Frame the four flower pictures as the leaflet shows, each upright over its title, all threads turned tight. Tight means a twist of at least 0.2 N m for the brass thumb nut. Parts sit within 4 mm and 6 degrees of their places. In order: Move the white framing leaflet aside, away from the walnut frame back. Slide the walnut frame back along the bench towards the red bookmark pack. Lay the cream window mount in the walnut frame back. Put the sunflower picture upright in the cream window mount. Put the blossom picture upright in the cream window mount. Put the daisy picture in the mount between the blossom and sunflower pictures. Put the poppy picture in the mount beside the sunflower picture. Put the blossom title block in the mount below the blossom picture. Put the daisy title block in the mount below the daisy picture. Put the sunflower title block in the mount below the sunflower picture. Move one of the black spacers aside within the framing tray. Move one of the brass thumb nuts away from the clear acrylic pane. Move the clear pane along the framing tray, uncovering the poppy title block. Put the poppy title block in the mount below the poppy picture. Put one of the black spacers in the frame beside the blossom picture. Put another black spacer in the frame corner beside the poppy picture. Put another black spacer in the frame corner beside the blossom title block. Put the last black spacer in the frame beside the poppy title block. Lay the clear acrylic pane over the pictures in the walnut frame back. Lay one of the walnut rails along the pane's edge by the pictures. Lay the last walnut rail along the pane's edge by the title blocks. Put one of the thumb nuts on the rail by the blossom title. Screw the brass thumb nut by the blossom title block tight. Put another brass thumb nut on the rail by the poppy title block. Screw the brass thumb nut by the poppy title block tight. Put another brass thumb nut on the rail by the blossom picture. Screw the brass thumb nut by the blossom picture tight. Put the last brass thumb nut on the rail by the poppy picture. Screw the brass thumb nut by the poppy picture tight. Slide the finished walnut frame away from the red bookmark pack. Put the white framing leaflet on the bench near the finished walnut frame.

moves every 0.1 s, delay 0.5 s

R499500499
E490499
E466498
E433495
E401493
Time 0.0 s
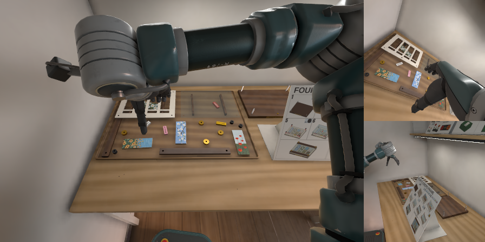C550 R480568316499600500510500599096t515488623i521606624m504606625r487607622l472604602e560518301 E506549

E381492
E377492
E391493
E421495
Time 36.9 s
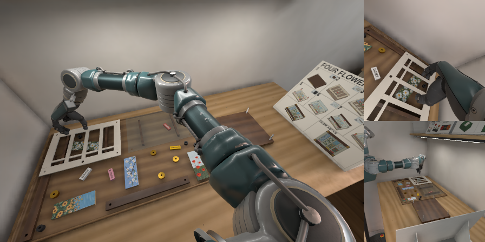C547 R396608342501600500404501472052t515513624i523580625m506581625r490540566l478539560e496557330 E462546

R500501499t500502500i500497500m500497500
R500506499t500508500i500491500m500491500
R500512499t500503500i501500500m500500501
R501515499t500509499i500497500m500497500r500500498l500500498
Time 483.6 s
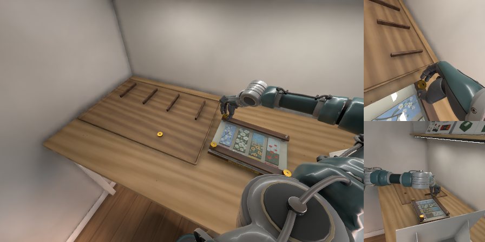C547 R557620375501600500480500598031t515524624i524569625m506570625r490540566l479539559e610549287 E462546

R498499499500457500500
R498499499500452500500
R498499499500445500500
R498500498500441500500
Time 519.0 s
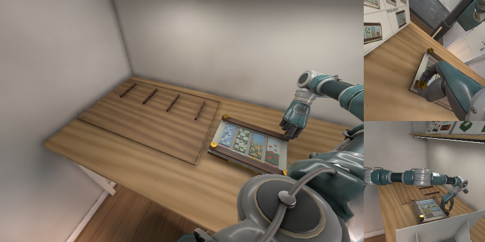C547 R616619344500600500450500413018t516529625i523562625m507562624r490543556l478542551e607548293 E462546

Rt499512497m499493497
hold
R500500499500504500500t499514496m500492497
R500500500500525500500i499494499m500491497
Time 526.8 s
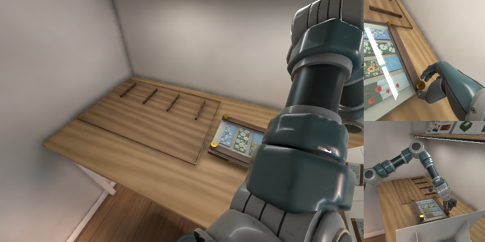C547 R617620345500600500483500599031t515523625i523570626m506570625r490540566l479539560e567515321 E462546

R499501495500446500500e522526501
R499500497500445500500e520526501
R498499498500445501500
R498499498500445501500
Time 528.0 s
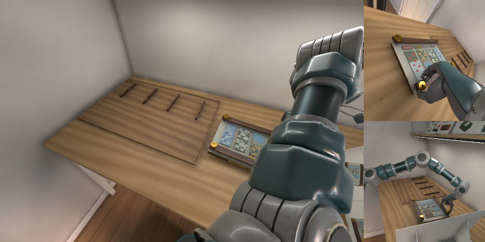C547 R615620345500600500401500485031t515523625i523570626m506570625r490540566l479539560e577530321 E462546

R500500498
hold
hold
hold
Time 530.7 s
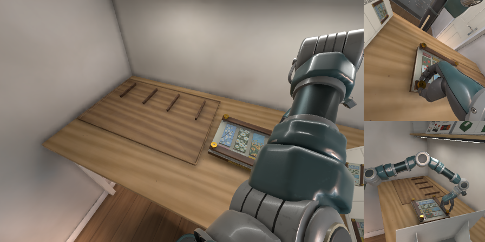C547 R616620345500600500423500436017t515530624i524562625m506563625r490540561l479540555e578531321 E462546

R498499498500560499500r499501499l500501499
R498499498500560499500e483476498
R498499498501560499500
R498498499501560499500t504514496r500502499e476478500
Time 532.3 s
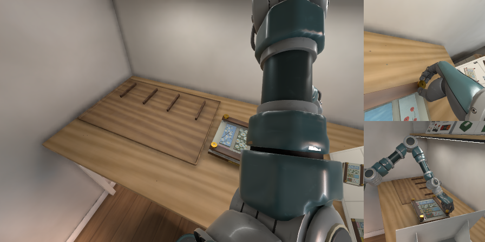C547 R616621344499600500592500538017t516530624i524563625m507563625r490543556l478541551e544508324 E462546

Rt501500500i500502501m500502501
Rt501499500i500503501m500502501
R500499498t501498500i500502500m500503500
Rt500496500i500504500m500505500r500499501l500499501
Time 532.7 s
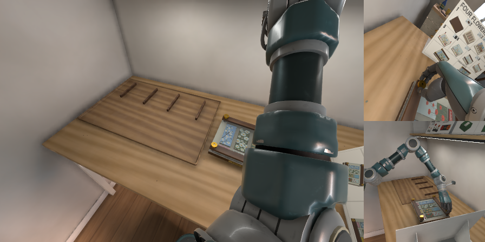C547 R616621345500600501583501445017t516530624i524563625m506563625r490543556l478541551e554508322 E462546

Rr500500503l501498503
Rt499497500m500502500r500499504l501498505
Rr500498507
hold
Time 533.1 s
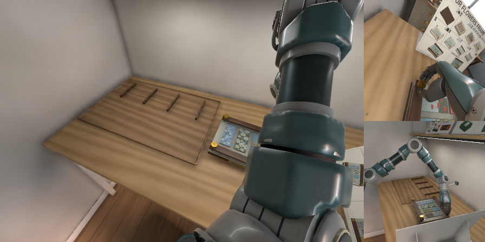C547 R616620345500600500576500435021t516529624i524566626m506565626r490543556l478541551e557509322 E462546

Ri499500500r500500503l500500502
Rr500500502
Rl500500502
hold
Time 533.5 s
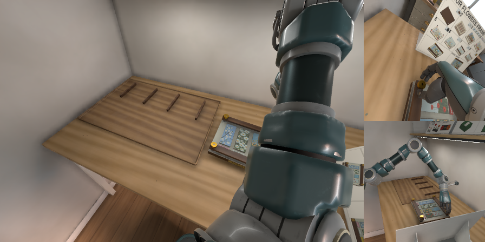C547 R616620345500600500576500435029t516525624i524569626m506570626r490543559l479539554e557509321 E462546

Rr500499501l500500502
hold
R501499499
hold
Rl501500500
hold
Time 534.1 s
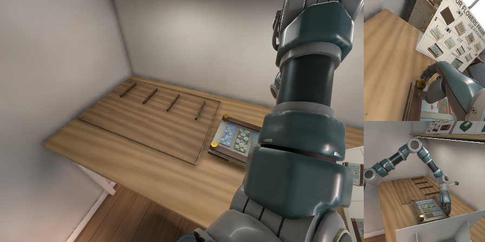C547 R616620345500600500576500436030t515524624i523570626m506570625r490540566l478539559e557509321 E462546

hold
R500499498500477500500e504491492
R500498499500454500500
R498498499500450500500
R498498499500456500500
R498499499500461500500
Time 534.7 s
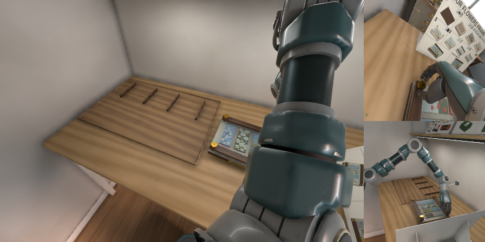C547 R616620345500600500576500436030t515524624i523570626m506570625r490540566l479539560e557509321 E462546

R498499498500469501500e462522522
R498499498500479500500e485514511
R501498499501485499500
R501499497501486500500e505503502
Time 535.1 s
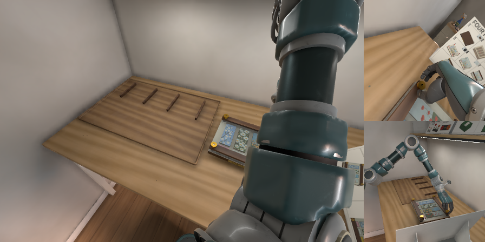C547 R616620345500600500599500488030t515524624i523570626m506570625r490540566l479539560e553504320 E462546

R500499498500486500500
R499499499500486500500e510501499
R499500499500486500500
R500500498501486500500e512500498
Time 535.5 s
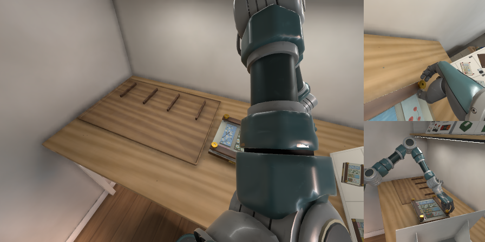C547 R616620345500600500596500528030t515524624i523570626m506570625r490540566l479539560e540510326 E462546

R500500498500479500500e522497495
R500499499500462500500e542491485
R500500499500447500500
R500501498500441501500
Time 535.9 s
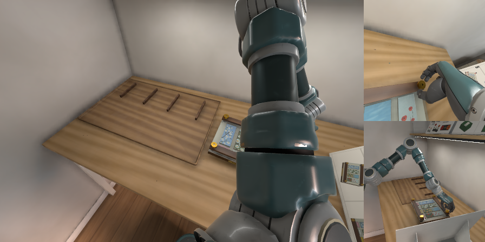C547 R616620345500600500588500548030t515524624i523570626m506570625r490540566l479539560e541511326 E462546

R500500499500440501500e541517494
R499500499500440501500
R499500498500440501500e531527500
R500500498500440501500
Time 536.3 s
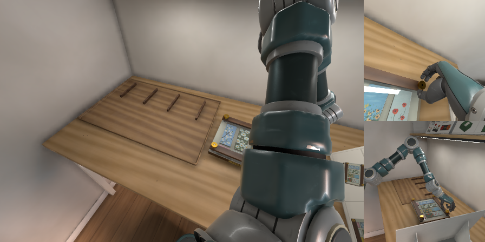C547 R616620345500600500567500574030t515524624i523570626m507570625r490540566l479539560e550509323 E462546

R501500498500440500500e525530500
R500500499500440500500
R500500499499440501500
R500499499499440500500e511526503
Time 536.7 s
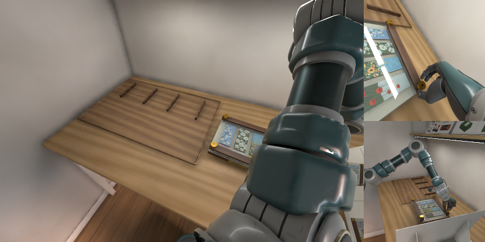C547 R616620345501600500475500597030t515524624i523570626m506570625r490540566l479539560e566513320 E462546

R500499499500441500500
R499499500500442500500
R500500499499443500500
R500500499499442500500e495504505
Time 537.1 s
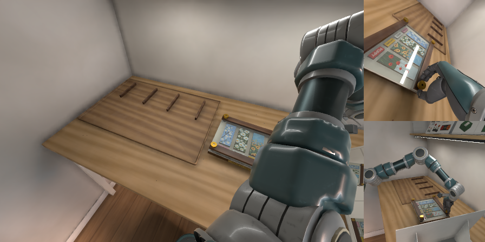C547 R616620345500600501409500541030t515524624i523570626m507570625r490540566l479539560e576524320 E462546

R499499499500448500500t500504500i500494500m500496500
R499498500500470500500t500505500i500493500m500495500
Ri500493499m500495500
R500500499500499500500t500504500i500496499m500494500
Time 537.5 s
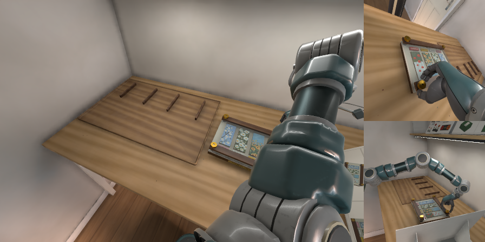C547 R616620345500600501410500456030t515524624i523570626m506570625r490540566l479539560e578532322 E462546

Rt500504500i500498500m500499500
Rt500501500i500498500m500498499
Rt500506498i499496499m500496498r500500499l500500499
Rt501511497i499493498m499493497r500500497l500500497
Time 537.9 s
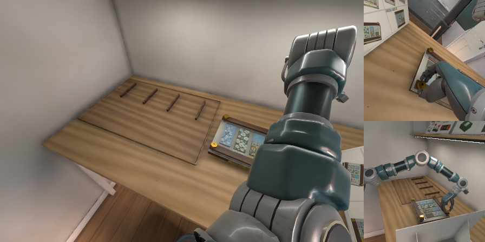C547 R616620345500600500450500413022t515528624i524564626m506566626r490540566l479539560e573530324 E462546

R499500498500508500500t501513496i499492497m499491497
R499500498500530500500r500500497l501500497
R499500498501550500500t501513496i499492497r500500497
R499500499501558500500i498492498r500500497l501501498
R499500499500559500500r500500497l500501498e513497489
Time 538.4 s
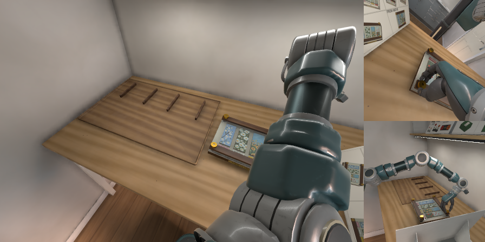C547 R616620345500600500450500413018t515530624i524563626m507565626r490540565l479539559e573530324 E462546

R499500499500560500500
R499499499500560499500r500501497l500500498
R498499499501560499500e494478495
R499500499501559499500l500501498
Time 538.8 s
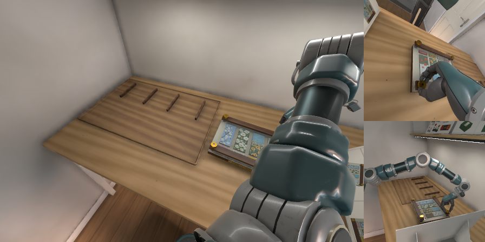C547 R616620345500600500420500440017t515531624i524562625m506564625r490540562l479539556e579531321 E462546

R499499500500559499500e485477498
R499499500500560499500t501514496i499493498r499501499
R499499499501560499500e480476498
R499499499501559499500
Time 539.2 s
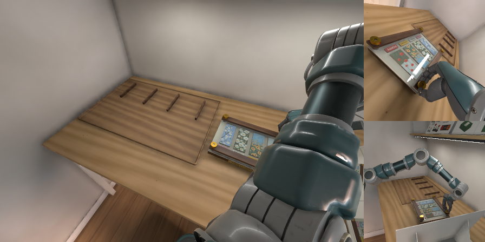C547 R616620345500600500406500535017t515530624i524561625m506563625r490540558l479540553e581525317 E462546

R500499499500559499500r500502499l500501499e474482503
R500499499500559499500
R500499499500559499500e459496516
R500498499500560499500
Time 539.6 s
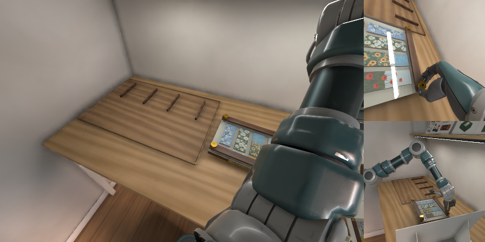C547 R616620345500600500458500591017t515530624i524561625m506563625r490541557l478541551e574514316 E462546

R500498498499560500500e449513524
R499499498500560500500
R500500498500560500500e483511510
R500500498500559500500e516503499
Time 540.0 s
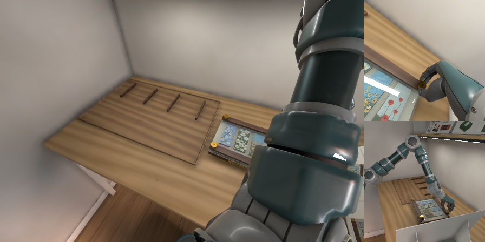C547 R616621345500600500553500585017t515530624i524561626m506563626r490543556l478542551e563505316 E462546

R501500498499559500500e544501491
R501500499499552500500t501508498i499494498m500495498e553505489
R500500498499531500500t500502500i500499500m500499500
Rt500500499i500501500m500501500
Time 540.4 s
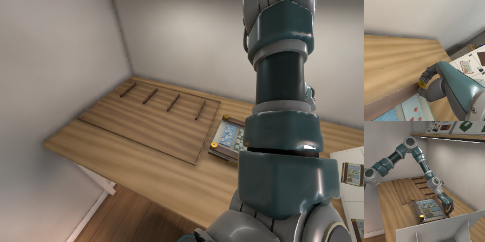C547 R616621344499600501599500512017t515531624i524562626m506564626r490543556l478542550e543508324 E462546

Rt500500499i500502500m500502500
Rt500499500i500502500m500503500
Rt500498500i499502500m500503500
R501499499t500494501i499507500m500505500r500499502l500499501
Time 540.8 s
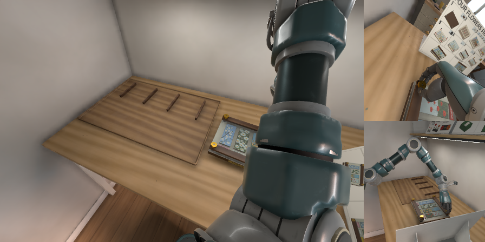C547 R616620345500600501578500438017t515530624i524561626m506563626r490543556l478542550e554509322 E462546

Rt500495500r500496503l501498505
Rt500498500i500504499r500499505l500499504
Rr500499504l501499506
Ri500499500m500499500r500501505
